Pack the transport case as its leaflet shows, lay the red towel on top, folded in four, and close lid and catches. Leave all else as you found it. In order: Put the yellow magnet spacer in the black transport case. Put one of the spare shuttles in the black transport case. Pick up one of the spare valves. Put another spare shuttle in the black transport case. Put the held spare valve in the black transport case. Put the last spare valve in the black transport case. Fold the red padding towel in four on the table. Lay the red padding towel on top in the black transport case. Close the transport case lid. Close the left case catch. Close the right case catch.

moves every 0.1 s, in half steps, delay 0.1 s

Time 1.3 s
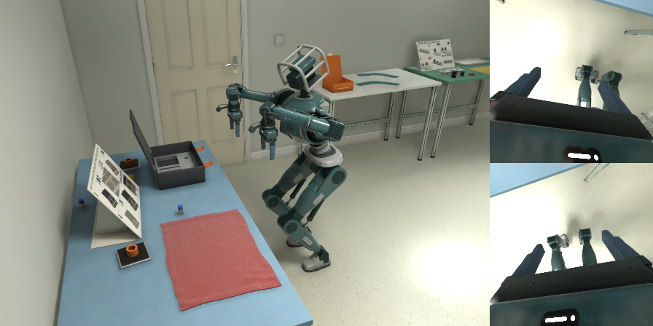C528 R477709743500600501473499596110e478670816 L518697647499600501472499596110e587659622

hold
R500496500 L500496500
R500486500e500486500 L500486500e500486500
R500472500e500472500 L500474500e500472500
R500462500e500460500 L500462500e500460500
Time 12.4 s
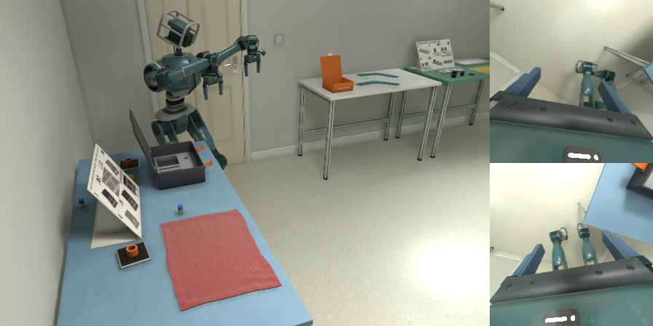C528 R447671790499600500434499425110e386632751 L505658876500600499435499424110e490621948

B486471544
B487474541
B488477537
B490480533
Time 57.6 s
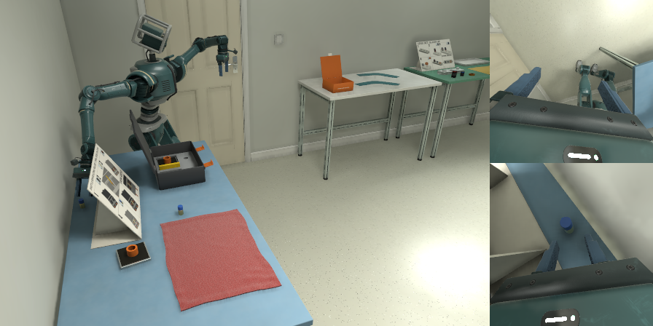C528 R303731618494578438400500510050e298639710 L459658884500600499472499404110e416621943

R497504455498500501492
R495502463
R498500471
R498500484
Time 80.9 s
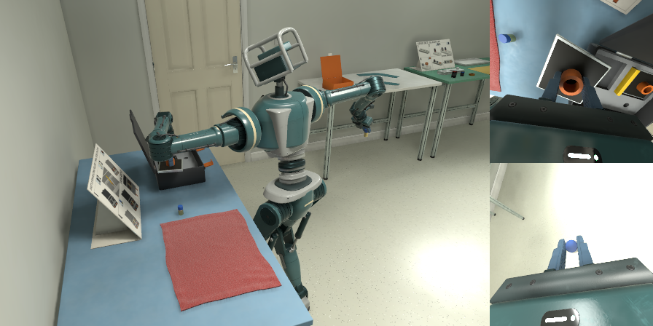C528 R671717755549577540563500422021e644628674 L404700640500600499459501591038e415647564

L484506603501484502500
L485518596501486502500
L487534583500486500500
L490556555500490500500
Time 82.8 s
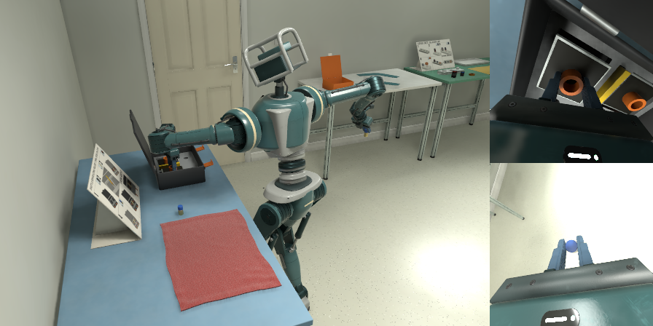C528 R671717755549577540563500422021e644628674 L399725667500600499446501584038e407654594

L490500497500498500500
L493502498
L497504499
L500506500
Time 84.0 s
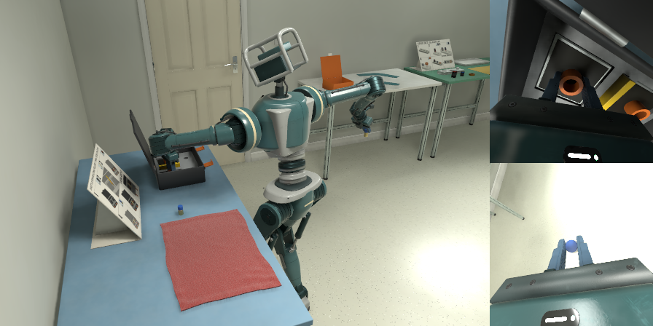C528 R671717755549577540563500422021e644628674 L397731666500600500445500583038e407657595

L502506499
L502504499
L500496500500500500500
L502496499
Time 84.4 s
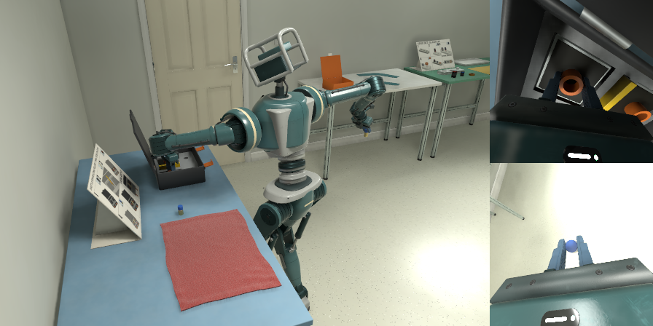C528 R671717755549577540563500422021e644628674 L397732666500600500444500583038e407657595

hold
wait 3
L500500500498500501518
hold
L502500499
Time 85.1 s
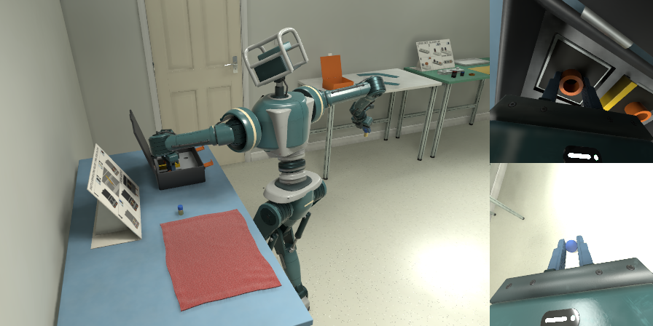C528 R671717755549577540563500422021e644628674 L397732666500600500444500583041e407657595

hold
hold
hold
L500490500
L500476500
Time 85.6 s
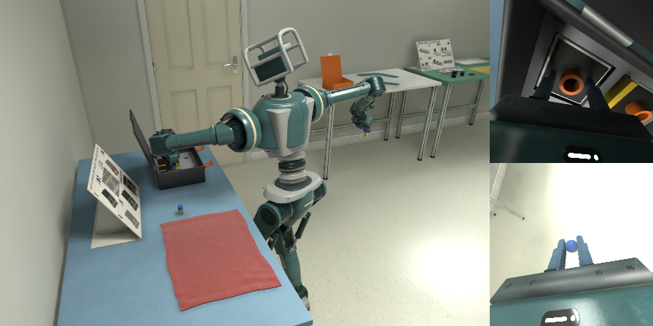C528 R671717755549577540563500422021e644628674 L398732666500600500444500583056e407657595

L500452500500498500500
L501432497500496500497
L508416487500494500500
L520414472500492500491
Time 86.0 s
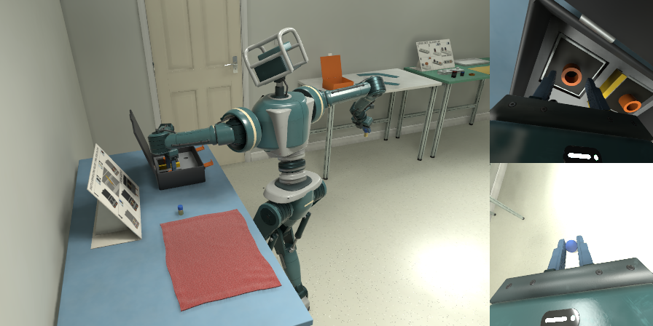C528 R671717755549577540563500422021e644628674 L398722666500600500443500582056e407654593

L534426452500490500500
L544440438499488498495
L545452435499488498500e513480434
L539462444500490500500e514484444
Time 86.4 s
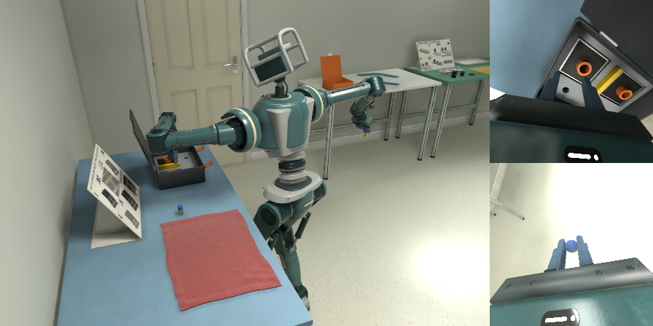C528 R671717755549577540563500422021e644628674 L404706657500600500438500578042e408649582

L530474460499492498500e513490459
L518484474499494498500
L509492488
hold
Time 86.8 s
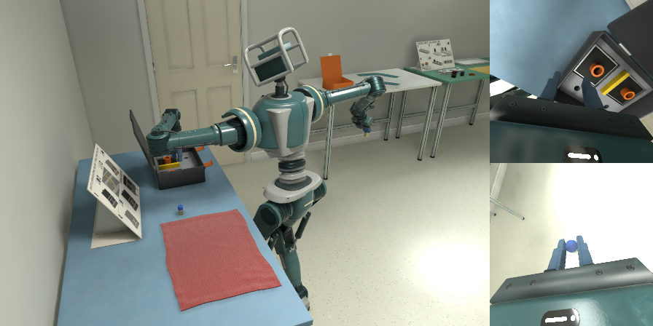C528 R671717755549577540563500422021e644628674 L411700647500600500433500574042e411647573

hold
hold
B498500503
B492501512
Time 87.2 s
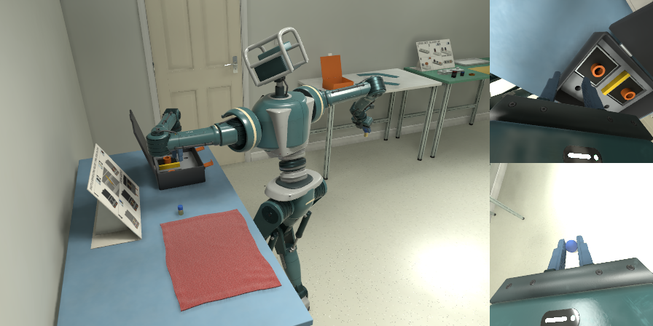C528 R671717755549577540563500422021e644628674 L411700647500600500433500574042e411646572

B484503526
L501500497 B475504540
B467505552
B461505561
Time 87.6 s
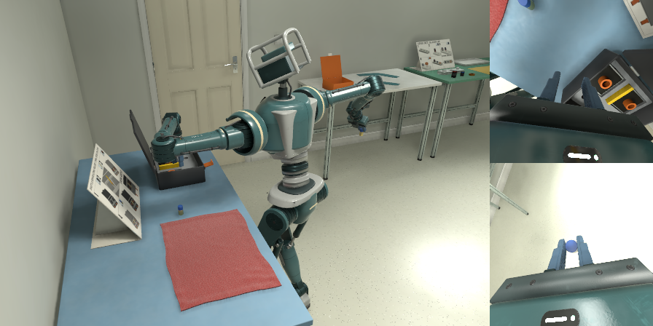C528 R664717760545577544570500428021e644628677 L414700630500600500426500568042e419646559

B456505569
B453505574
B452505576
B453505575
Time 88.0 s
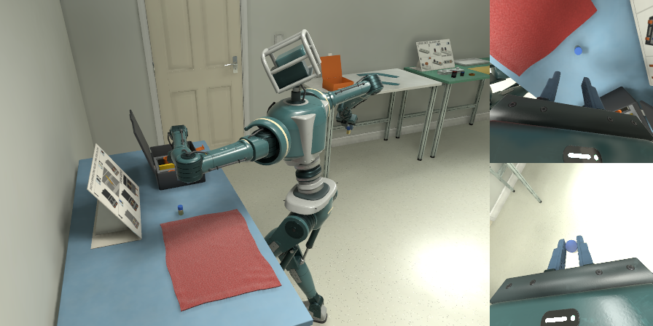C528 R646717769535577553583500444021e643628683 L429700590500600500414500551042e446647523

B454505572
B458505567
B463504559
B470504549
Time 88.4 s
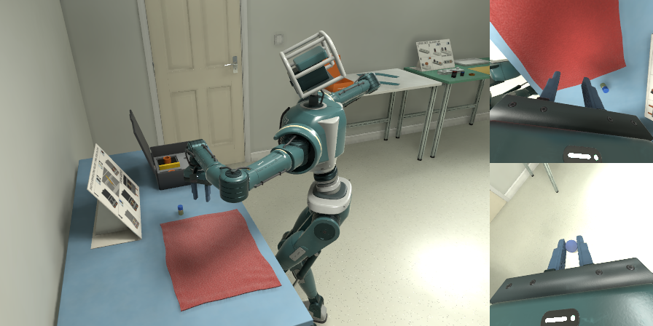C528 R626717774524577559593500463021e641628689 L451700554500600500405500532042e483647491

B477503537
B486502523
B495501510
B503502509
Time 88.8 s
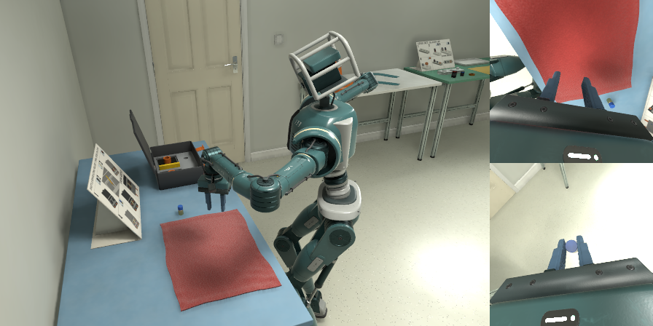C528 R617717775518577561596500472021e640628693 L464700539500600500403500523042e505647478

B509504519
B515507535
B520510549
B524513560
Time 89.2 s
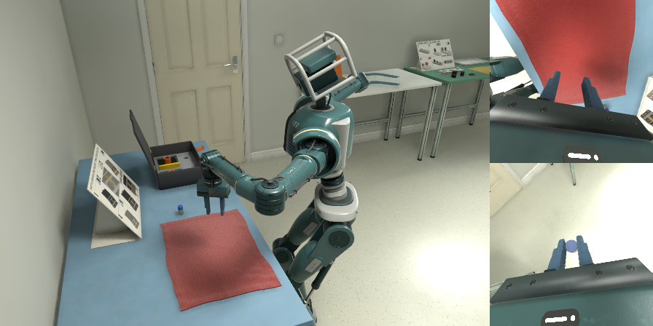C528 R599717777513577562598500479021e631628695 L463700530500600500401500516042e508647473

B527515568
B530516573
B530517574
B530516573
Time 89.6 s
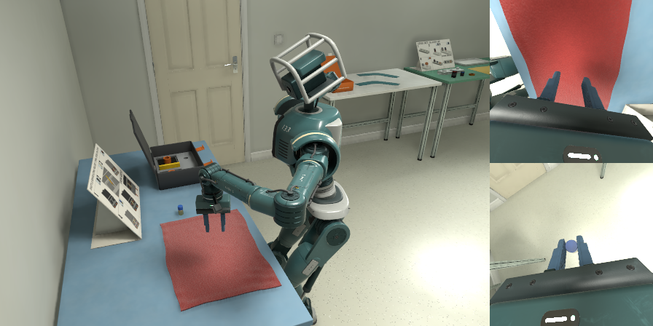C528 R548717773500577563600500499021e597628700 L465700504500600500400500495042e521646458

B528515568
B525513561
B520511550
B515508538
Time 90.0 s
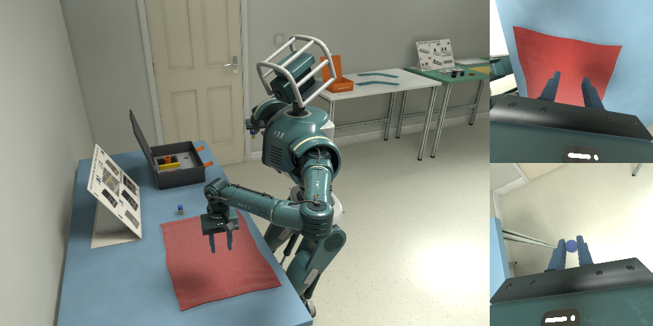C528 R501717760488577562598500518021e562628698 L472700481500600500403500476042e536647446

B509504523
hold
hold
hold
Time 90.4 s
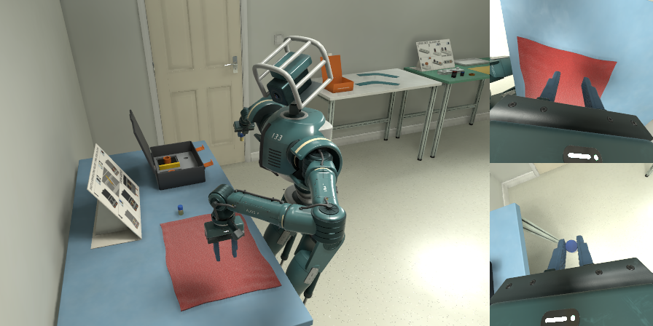C528 R488717755485577562597500524021e549628696 L475700474500600500404500470042e543647442

hold
hold
hold
hold
R489496493
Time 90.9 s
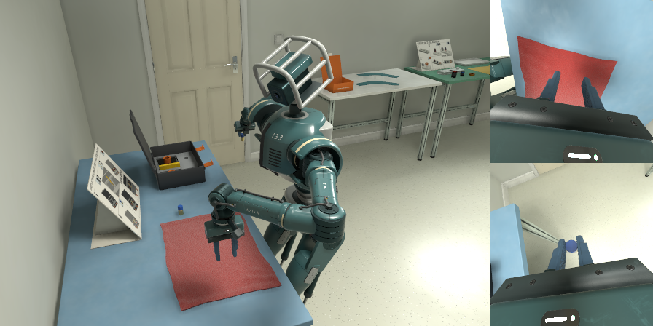C528 R489717755485577561597500524021e550628696 L475700474500600500404500471042e543647442

R474494486500502500500
R448488474500506500500
R425484463500508500500
R410482456500508500500e447518525
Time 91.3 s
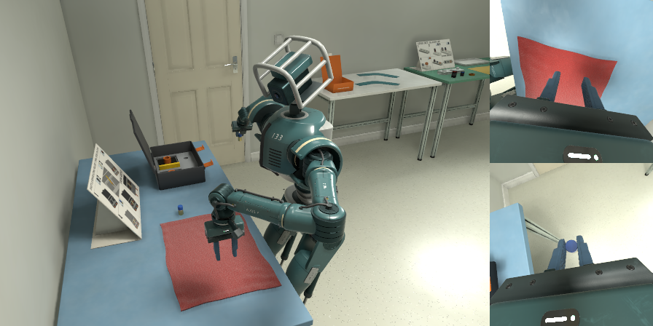C528 R483716752486577562598500522021e547628697 L475700474500600500404500471042e543647442

R404480451500508500500e439524526
R402478450500510500500e428522525
R403478449500510500500e421522522
R402478452500508500500e415526518
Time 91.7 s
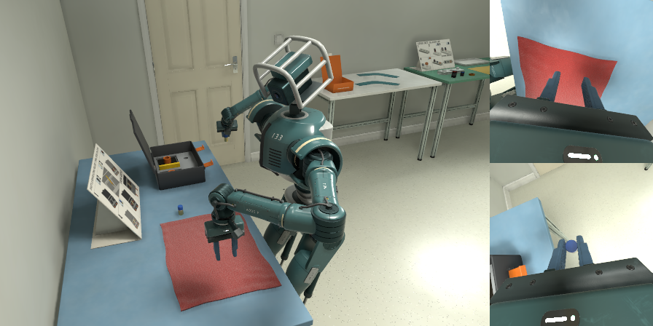C528 R463712743490577562599500515021e533632703 L475700474500600500404500471042e543646442

R404480451500508500500e415530513
R402478450500510500500e407532508
R402478450500510500500e405538502
R403480449500508500500
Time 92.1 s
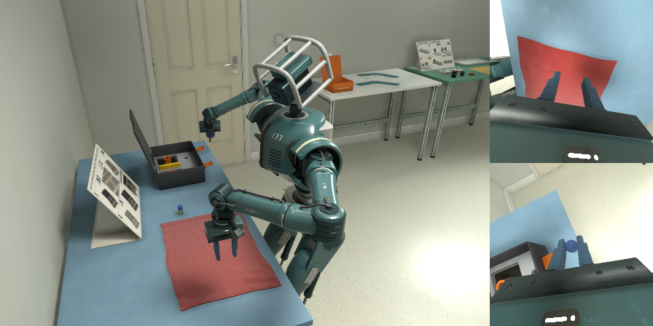C528 R442707732495578563600500508021e515638706 L475700474500600500404500471042e543647442

R402478452500508500500
R404482451500510500500
R407490453500508500500
R427522462500506500500
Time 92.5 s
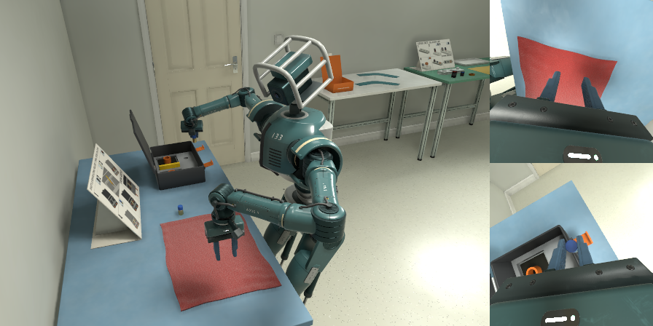C528 R422703722499578563600500501021e493646703 L475700474500600500404500471042e543646442

R451554475501504502500
R477572489
R494570496
R500552500500500500500
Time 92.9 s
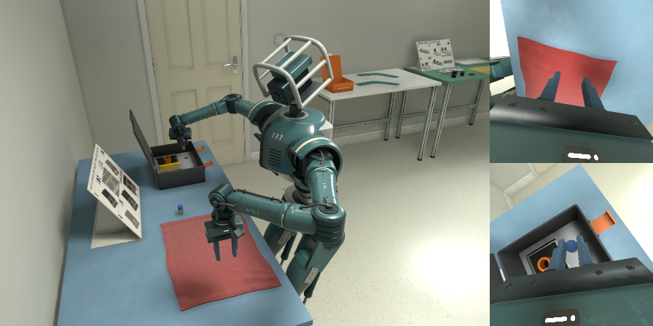C528 R410712716502578563600500498021e480651697 L475700474500600500404500471042e543646442

R500532500
R500518500
R502510499
hold
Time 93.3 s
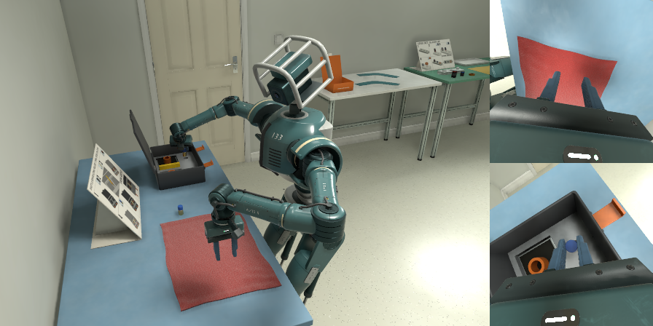C528 R410720716502578563600500498021e478653696 L475700474500600500404500471042e543646442

hold
R500500500
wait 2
R500502500
R501504502
R502506506
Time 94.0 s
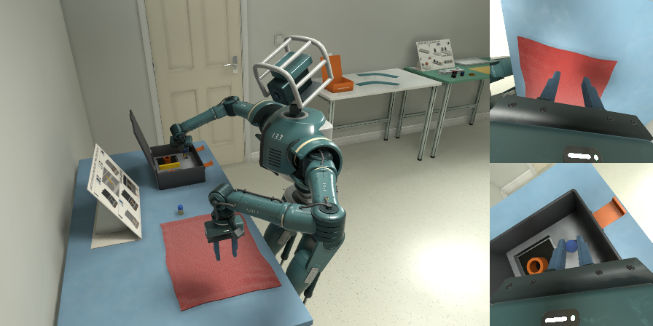C528 R410721716501578563600500498021e478653696 L475700474500600500404500471042e543646442

R503506508
R503506508
R502508506
R501510504
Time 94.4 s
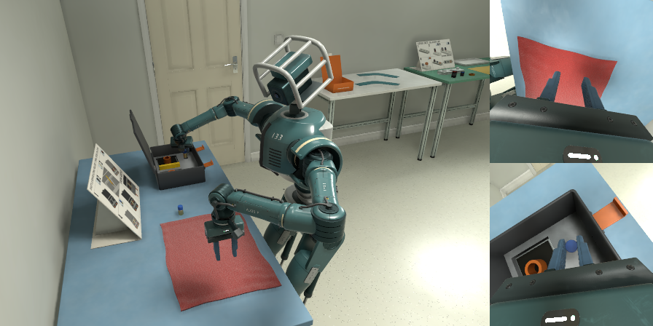C528 R410723718502578563600500498021e478654696 L475700474500600500404500471042e543646442

R501510502
R500510500
R500510500
R500510500
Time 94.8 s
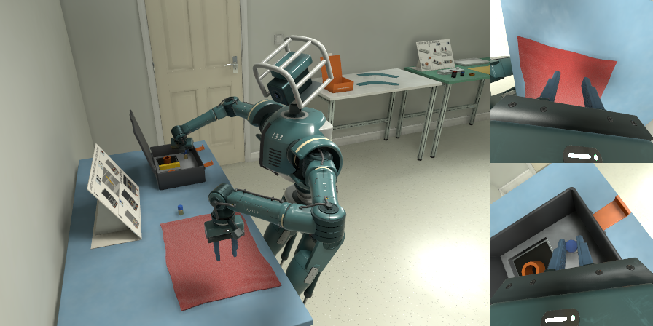C528 R411725718501578563600500498021e478654696 L475700474500600500404500471042e543646442

R500510500
R500510500
R500510500
R500510500
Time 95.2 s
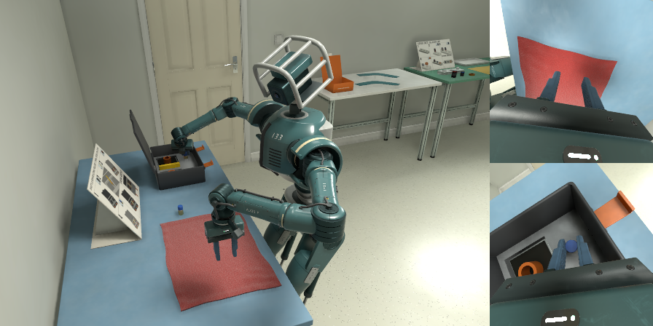C528 R411727718501578563600500498021e477655696 L475700474500600500404500471042e543646442

R500512500
R500510500
R500508500
R500508500
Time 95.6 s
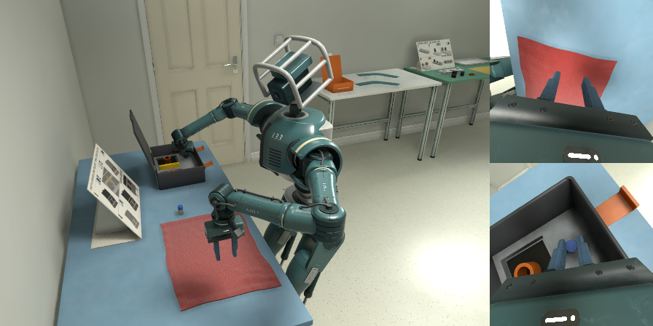C528 R411729718502577563600500498021e477656695 L475700474500600500404500471042e543646442

R500500500
hold
hold
hold
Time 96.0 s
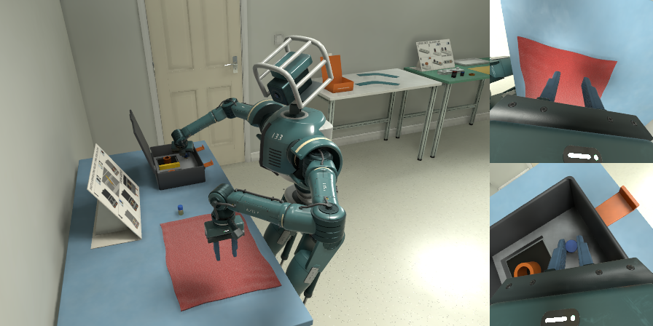C528 R411729718501577563600500498021e477656695 L475700474500600500404500471042e543646442

hold
hold
R500502500500500500517
hold
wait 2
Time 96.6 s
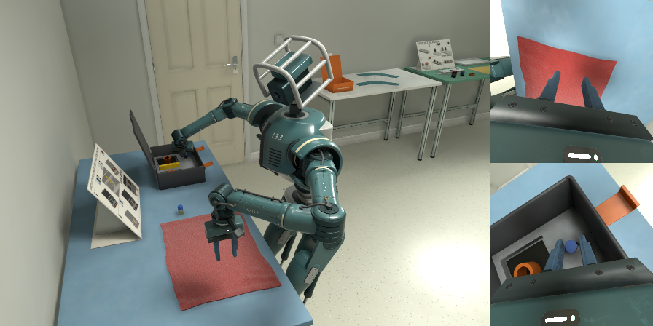C528 R411729718501577563600500498033e477656695 L475700474500600500404500471042e543646442

hold
hold
R501488491498500501500
R500474481
R499452462497500499500
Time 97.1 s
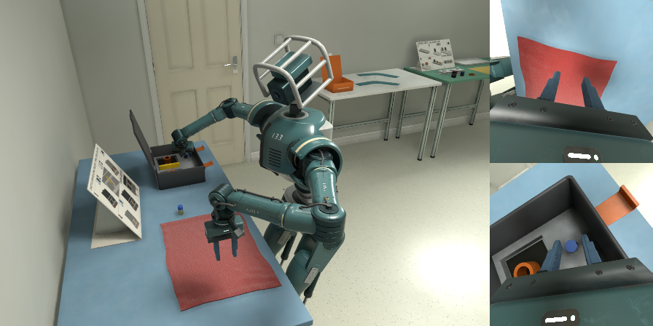C528 R411729718501578563600500498038e477655695 L475700474500600500404500471042e543646442

R500436447496500499500
R500424434494500500500
R499420426494500500500
R501430415491500499500
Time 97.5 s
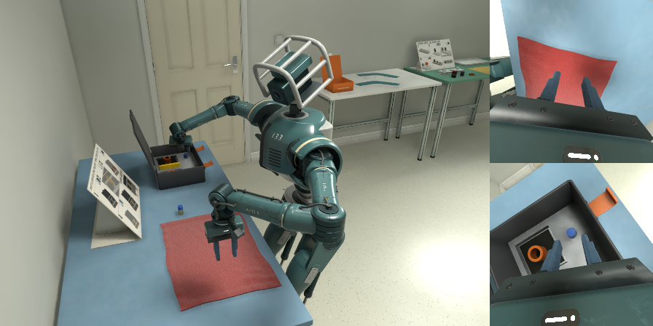C528 R411716707501580560600500498038e478653696 L475700474500600500404500471042e543646442

R504446403489500500503
R507466394485500499500
R508486387483498500500
R510504384481498500500
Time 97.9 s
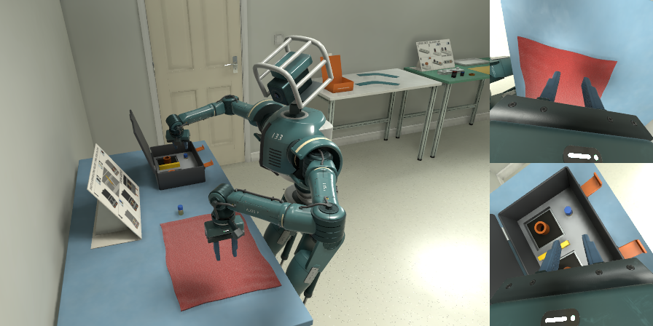C528 R411704687501584554600500498041e475652695 L475700474500600500404500471042e543646442

R512516383480500498500
R512522385480500498500
R512522385478498499503e464508470
R512522385478498499500
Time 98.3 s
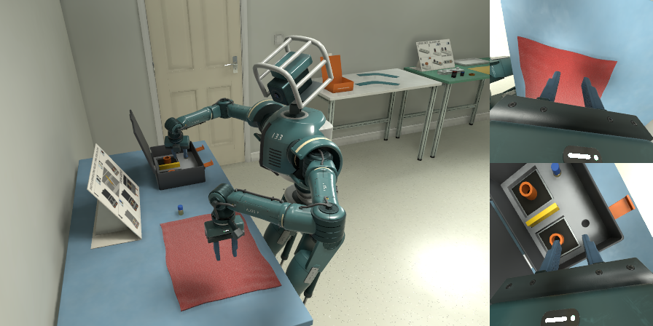C528 R413706662500591542600500499041e468655690 L475700474500600500404500471042e543646442

R512520385478498499500
R512522383480500498500
R512520383480500498503
R512520385478498499500
